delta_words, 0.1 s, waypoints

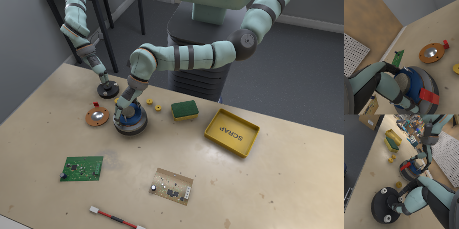R -259 548 536, 0 100 0, 58 0 -81, 12, tips 12 22 105, 13 56 105, 5 36 63. L -142 537 375, -1 100 -1, 62 1 78, 81, tips 12 9 104, 18 -88 104, 3 -87 105. Base. Camera 1353, 1 82 57, 100 -2 0

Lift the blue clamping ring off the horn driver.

R right 0 close 1t500500500i499500500m500500501 L up 6 tipaway 0 close 11t501465502i499521504m500512501 B501500500
